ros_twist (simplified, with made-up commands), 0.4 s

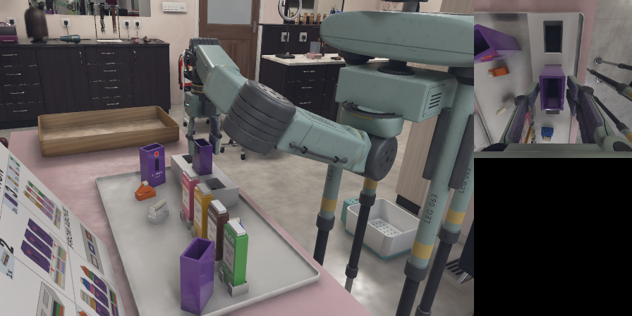R 420 -353 976, 0 0 -100, -96 27 0, 50. Base. Camera 978 371 1343, -63 -67 -40, -74 67 5

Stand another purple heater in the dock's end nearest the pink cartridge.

twist: {linear: {x: 0.000, y: 0.000, z: 0.066}, angular: {x: 0.00, y: 0.00, z: 0.00}}
gripper: {position: 0.050}
cmd_vel: {linear: {x: 0.000, y: 0.000}, angular: {z: 0.000}}
